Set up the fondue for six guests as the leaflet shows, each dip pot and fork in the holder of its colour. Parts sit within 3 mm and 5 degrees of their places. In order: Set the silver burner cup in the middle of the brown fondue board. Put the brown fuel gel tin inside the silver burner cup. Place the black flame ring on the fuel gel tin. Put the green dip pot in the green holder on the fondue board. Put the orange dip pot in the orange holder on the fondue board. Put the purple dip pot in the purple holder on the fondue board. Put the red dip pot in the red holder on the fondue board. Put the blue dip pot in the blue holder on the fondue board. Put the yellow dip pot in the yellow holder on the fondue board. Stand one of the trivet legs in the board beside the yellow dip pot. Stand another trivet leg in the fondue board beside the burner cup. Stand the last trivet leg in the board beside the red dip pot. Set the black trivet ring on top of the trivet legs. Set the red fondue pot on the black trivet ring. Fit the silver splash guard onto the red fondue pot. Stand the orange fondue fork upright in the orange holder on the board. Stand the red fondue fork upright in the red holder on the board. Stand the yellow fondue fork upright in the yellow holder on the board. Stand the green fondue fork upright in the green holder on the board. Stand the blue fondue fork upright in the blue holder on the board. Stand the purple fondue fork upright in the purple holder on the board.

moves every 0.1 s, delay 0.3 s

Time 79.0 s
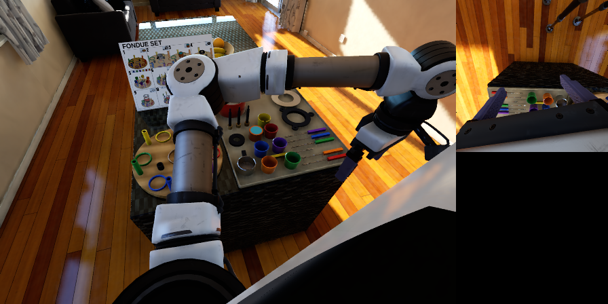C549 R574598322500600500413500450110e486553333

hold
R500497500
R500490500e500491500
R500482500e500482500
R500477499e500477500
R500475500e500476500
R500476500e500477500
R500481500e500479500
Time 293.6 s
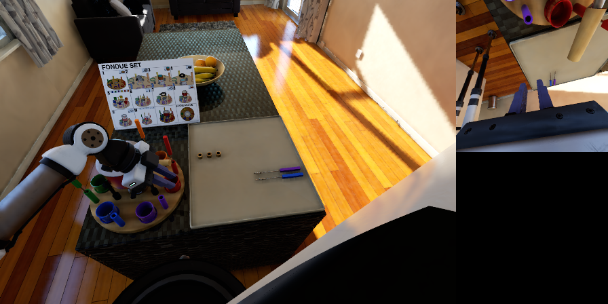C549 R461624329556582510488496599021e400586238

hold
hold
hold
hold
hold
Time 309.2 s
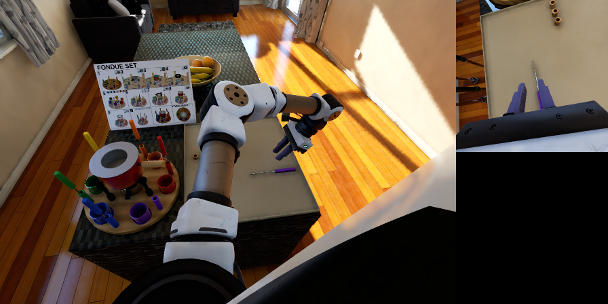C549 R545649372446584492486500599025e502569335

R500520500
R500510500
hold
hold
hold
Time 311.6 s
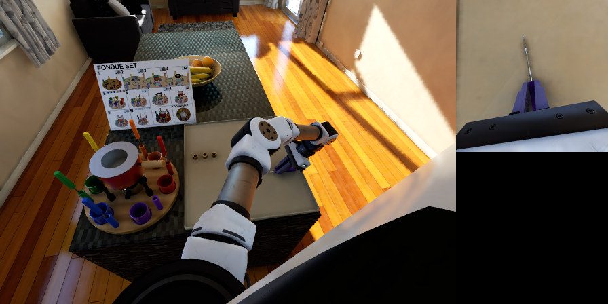C549 R549674374443582492486500599012e515587332

R487487496500512494500
R483488495500515493500
R482488494499516492500
R482489494499517492500
R482490494499517492500
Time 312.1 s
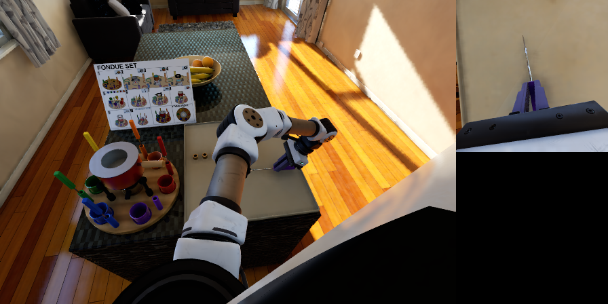C549 R546668373447585499497500600012e505579335

R482490494498517491500
R481489494497517491500
R481490493496517492500
R482491492496517493500
R482491492496517493500
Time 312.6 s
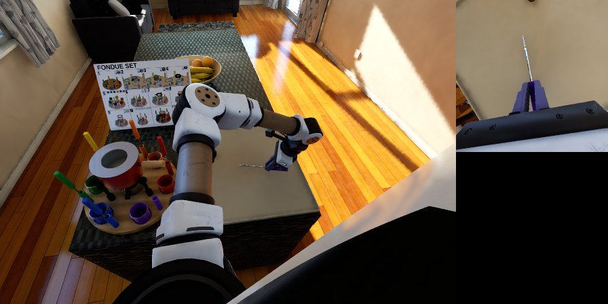C549 R536662369463592511529500596012e482567335

R481490493495517493500
R482490492495517493500
R482491491495517493500
R481491491494517493500
R481491491493517494500
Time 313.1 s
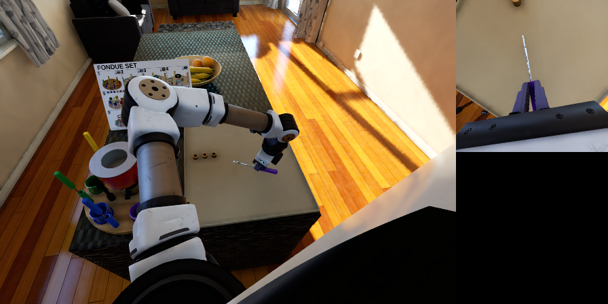C549 R526657365481597513558500581012e460561329

R481490491493517495500
R481491491493517495500
R481491491492517496500
R480491490492518496500
R480491490492518496500
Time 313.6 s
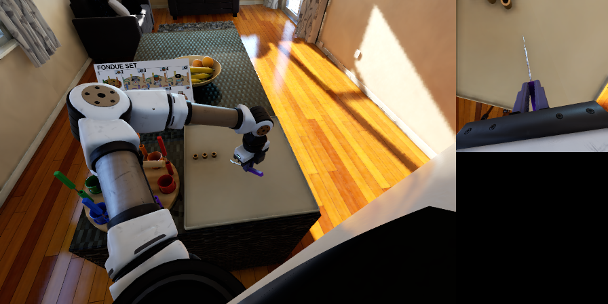C549 R516651360496600506581500559012e443559320

R480491490492517497500
R480490490492517498500
R479491490491517499500
R479491490491517499500
R479491490491518499500
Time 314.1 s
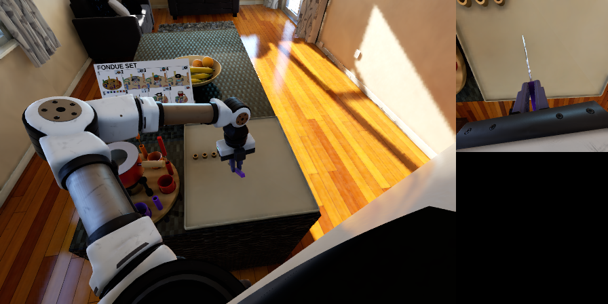C549 R505646355503600491596500529012e432560312

R478491490491518500500
R478491490491517501500
R478491491492517501500
R478491490492517501500
R477490491491517502500
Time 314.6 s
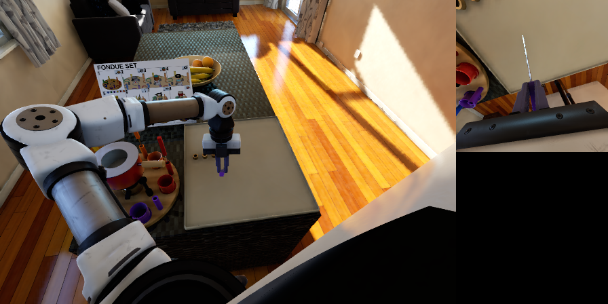C549 R494641350499597474600500496012e427560308

R477490491491517503500
R477491491492517504500
R477491491492518504500
R477491491492518504500
R477491492493517505500
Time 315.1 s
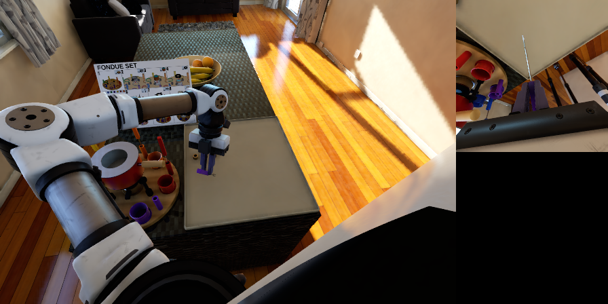C549 R482636345488592462595499468012e426558307

R476491493494517506500
R476491492493517506500
R476491492493517506500
R476491493494517506500
R477491494495517507500
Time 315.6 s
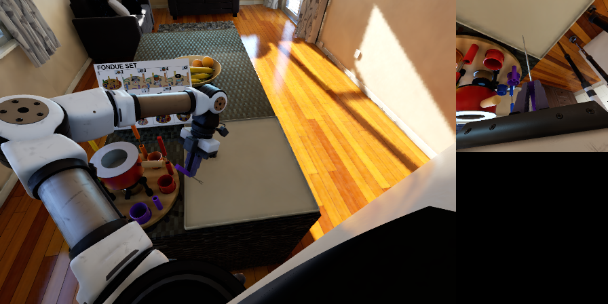C549 R468631340465583457577500436012e427554305

R477491494495517508500
R477492494496517508500
R477492494496517507500
R477492495496517508500
R477493495497517508500
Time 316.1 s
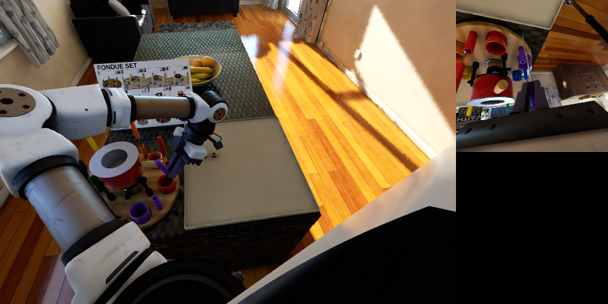C549 R455626336442573464553499415012e427548303

R480495496498515507500
R483497496499513506500
R488500498499510505500
R493502499499506503500
R497501499
